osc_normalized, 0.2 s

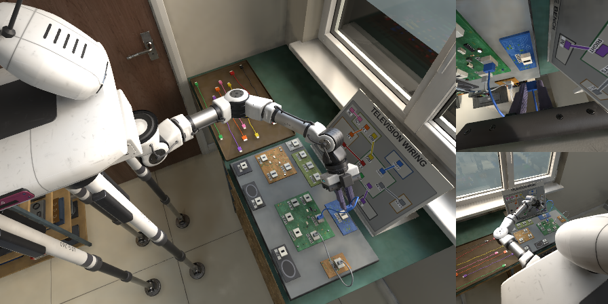R 778 -372 119, 0 -71 -71, 100 0 0, 20. Base. Camera 377 -591 1006, 11 54 -83, 93 -36 -11

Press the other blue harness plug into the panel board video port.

[-0.003, 0.000, -0.049, 0.000, 0.000, 0.000, 1.00, 0.000, 0.000, 0.000]
